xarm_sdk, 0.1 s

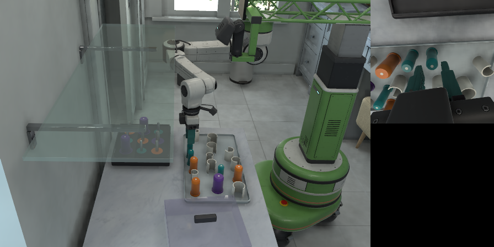R 624 369 98, 0 0 -100, 15 -99 0, 32. Base. Camera 678 1599 929, -2 -85 -53, -100 1 3
arm.set_servo_cartesian([623.6, 368.9, 98.4, 180.0, 0.1, 8.4])
arm.set_gripper_position(288)
base.move(0.0, 0.0, 0.0)

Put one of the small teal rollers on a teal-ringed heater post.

arm.set_servo_cartesian([623.1, 369.7, 67.1, 180.2, 0.0, 8.4])
base.move(0.0, -0.1, 0.0)
